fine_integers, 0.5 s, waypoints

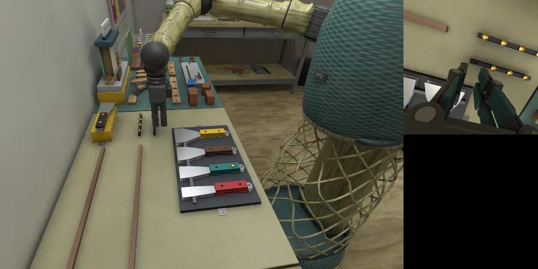R 745 -92 65, 0 0 -100, -7 -100 0, 23. Base. Camera 778 635 523, -21 -78 -59, -97 23 4
74487,-9186,6481,-31377,1090,7,2300,0,0,0

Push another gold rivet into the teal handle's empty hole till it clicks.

77988,-13850,5212,-31421,1105,-65,2300,2,0,-1
